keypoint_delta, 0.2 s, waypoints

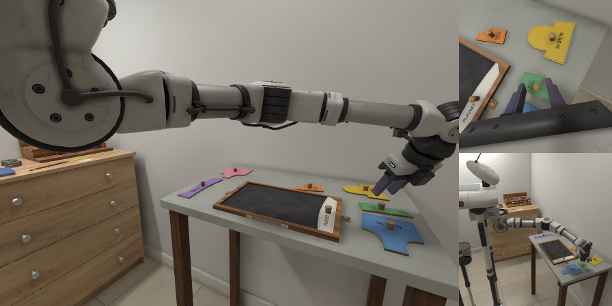R 420 220 522, -9 85 52, 98 -1 18, 40. Base. Camera 282, 0 21 98, 100 1 0

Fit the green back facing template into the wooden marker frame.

R501514500498500500498500501 B500500500
